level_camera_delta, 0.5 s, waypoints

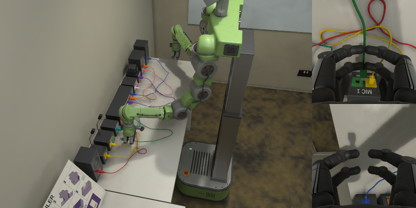R 114 1323 1908, 0 100 0, -23 0 -97, 14, tips 19 -15 131, 18 15 131, -18 15 131, -18 -15 131. L -212 1336 1060, -4 100 0, -15 0 -99, 0, tips 18 8 132, 18 -7 132, -18 -8 131, -18 8 131. Base. Camera 2249, -3 70 72, 100 4 0

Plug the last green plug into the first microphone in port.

R500500500500500500501t500500499i500500500m500500500r500500500 L470530514501508501501t500495497i500508496m500505497r500494497 B500500500
